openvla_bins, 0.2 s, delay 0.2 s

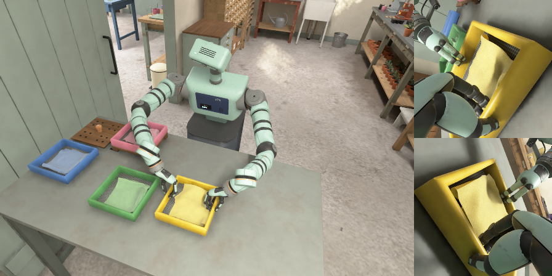R -162 231 1003, -14 92 37, 94 24 -23, 7, tips 13 31 104, 17 50 105, 3 51 105. L 24 278 958, -15 92 38, 94 24 -23, 7, tips 13 -28 104, 19 -47 105, 3 -48 106. Base. Camera 858, 4 -77 -63

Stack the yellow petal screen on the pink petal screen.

127 115 122 128 128 128 0 128 128 128 128 128 128 128 128 128 127 115 122 128 128 128 0 128 128 128 128 128 128 128 128 128 128 128 128
